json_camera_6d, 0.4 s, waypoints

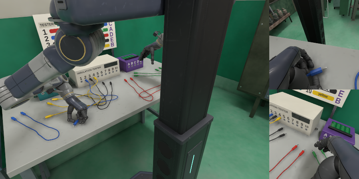R 78 -197 1098, -27 94 22, -68 -34 64, 96, tips 15 -12 123, 21 106 124, 4 106 125, -13 107 122, -28 104 102. L -284 171 798, -5 99 11, -98 -7 20, 12, tips 18 -28 106, 18 -66 107, 6 -44 74, -10 -40 66, -22 -39 60. Base. Camera 532, -3 -87 -50
{"right": {"position": [0.078, -0.197, 1.098], "rotation": [-0.681, -0.021, -0.732, -0.682, -0.345, 0.645], "gripper": 0.096, "thumb": [0.015, -0.012, 0.123], "index": [0.021, 0.106, 0.124], "middle": [0.004, 0.106, 0.125], "ring": [-0.013, 0.107, 0.122], "little": [-0.028, 0.104, 0.102]}, "left": {"position": [-0.284, 0.171, 0.798], "rotation": [-0.204, 0.092, -0.975, -0.978, -0.074, 0.197], "gripper": 0.012, "thumb": [0.018, -0.028, 0.106], "index": [0.018, -0.066, 0.107], "middle": [0.006, -0.044, 0.074], "ring": [-0.010, -0.040, 0.066], "little": [-0.022, -0.039, 0.060]}, "base": [0.000, 0.000, 0.000]}

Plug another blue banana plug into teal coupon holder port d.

{"right": {"position": [0.078, -0.197, 1.097], "rotation": [-0.681, -0.021, -0.732, -0.682, -0.345, 0.645], "gripper": 0.096, "thumb": [0.015, -0.012, 0.123], "index": [0.021, 0.106, 0.124], "middle": [0.004, 0.106, 0.125], "ring": [-0.013, 0.107, 0.122], "little": [-0.028, 0.104, 0.102]}, "left": {"position": [-0.285, 0.171, 0.799], "rotation": [-0.202, 0.094, -0.975, -0.978, -0.075, 0.196], "gripper": 0.006, "thumb": [0.018, -0.032, 0.107], "index": [0.018, -0.062, 0.108], "middle": [0.006, -0.044, 0.074], "ring": [-0.010, -0.040, 0.066], "little": [-0.021, -0.039, 0.059]}, "base": [0.000, 0.000, 0.000]}
